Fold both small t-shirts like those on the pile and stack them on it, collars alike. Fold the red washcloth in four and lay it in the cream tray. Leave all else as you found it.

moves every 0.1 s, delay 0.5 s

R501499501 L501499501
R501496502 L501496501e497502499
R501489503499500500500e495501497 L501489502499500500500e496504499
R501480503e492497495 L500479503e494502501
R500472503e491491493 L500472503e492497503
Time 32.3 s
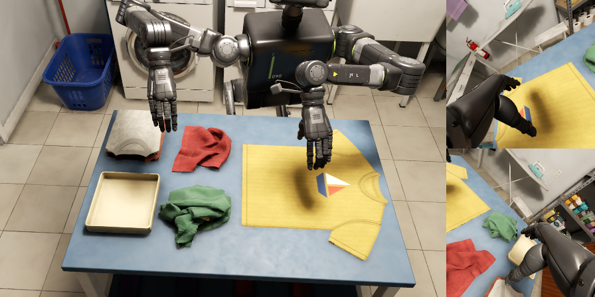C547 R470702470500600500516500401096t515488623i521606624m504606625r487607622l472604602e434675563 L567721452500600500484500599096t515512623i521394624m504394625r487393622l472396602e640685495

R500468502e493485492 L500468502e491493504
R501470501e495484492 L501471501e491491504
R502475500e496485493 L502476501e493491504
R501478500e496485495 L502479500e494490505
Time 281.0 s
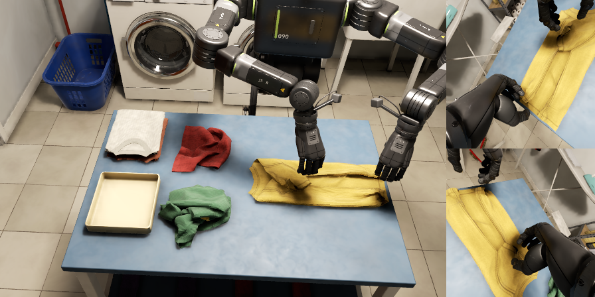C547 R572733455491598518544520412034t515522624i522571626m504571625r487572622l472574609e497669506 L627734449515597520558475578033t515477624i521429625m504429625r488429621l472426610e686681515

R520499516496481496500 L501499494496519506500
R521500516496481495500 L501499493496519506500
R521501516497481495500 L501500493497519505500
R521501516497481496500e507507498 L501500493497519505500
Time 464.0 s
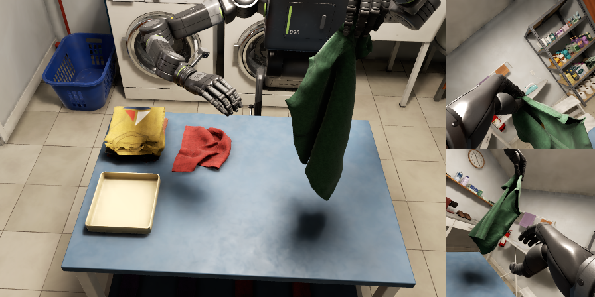C547 R513683454565562455534424445052t515515624i521582625m504582625r488582622l472584609e452694559 L569611433483582445524557578000t516450623i523444627m503451626r487452622l472452609e635638508

R513494483517500492500
R513495484517500492500
R514496485517499492500
R514497485517499492500
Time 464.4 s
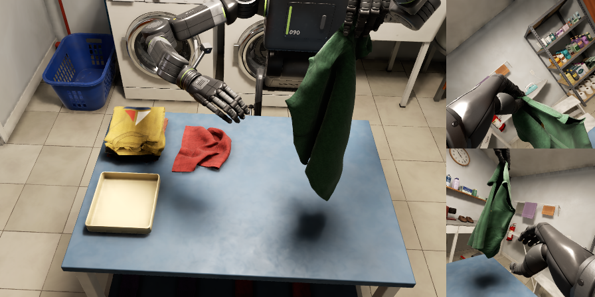C547 R518680446573563472526437427054t515512624i521581626m504581625r488582622l472584609e456690549 L569611433483582445524557578000t516450623i523444627m503451626r487452622l472452609e635638508

R514497486517500492500
R514497487516500492500
R514498487516500492500e516491482
R515499488515501491500
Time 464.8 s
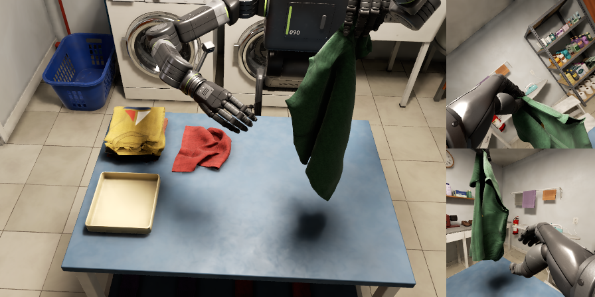C547 R523679440580559487521453414054t515512624i521581625m504581625r488582622l472584609e461686540 L569611433483582445524557578000t516450623i523444627m503451626r487452622l472452609e635638508

R515500489514503489500
R515501490512504488500
R515503491511506487500
R516503491511507486500
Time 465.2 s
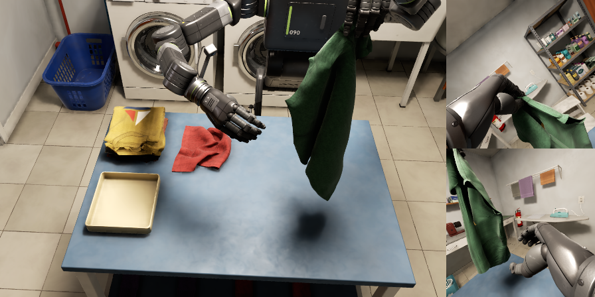C547 R528679436585552498517469407054t515512624i521581625m504581625r488582622l472584609e468683533 L569611433483582445524557578000t516450623i523444627m503451626r487452622l472452609e635638508

R516504492511507486500
R515504494509506488500
R513503496508505490500
R510502497506504492500
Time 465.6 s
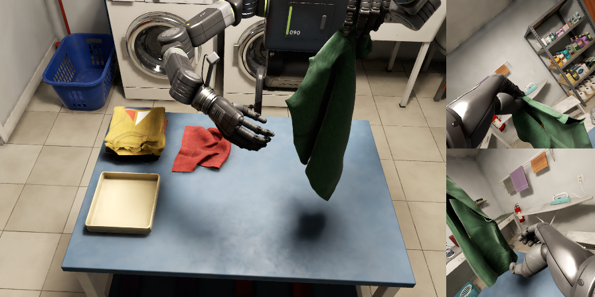C547 R533679431592538502509483402054t515512624i521581625m504581625r488582622l472584609e472684529 L569611433483582445524557578000t516450623i523444627m503451626r487452622l472452609e635638508

R508501498504503494500
R505500500502502497500
hold
hold
